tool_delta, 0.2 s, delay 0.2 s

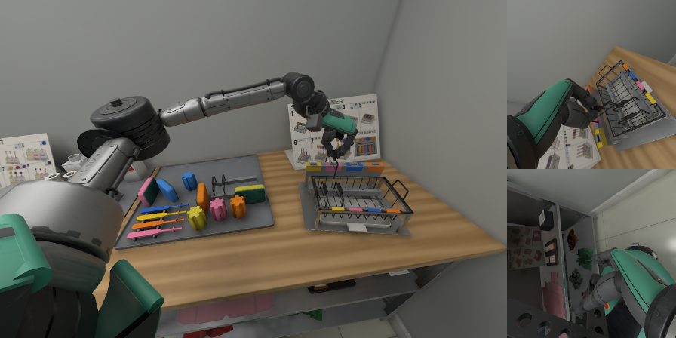R 191 701 -205, -42 9 90, 68 69 25, 96, tips 15 -12 123, 21 106 124, 4 106 125, -13 107 122, -28 104 102. L 207 257 412, 10 97 22, -99 8 7, 0, tips 15 -40 123, 24 -53 125, 7 -54 125, -10 -42 56, -22 -42 51. Base. Head 32 28. Camera 1283, -5 58 81, 100 8 0

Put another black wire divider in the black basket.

R500500500t500500500i500500500m500500500r500500500l500500500 L536429557502500505500t506461475i494523488m498520487r500501500l500500500 B500500500 E499500
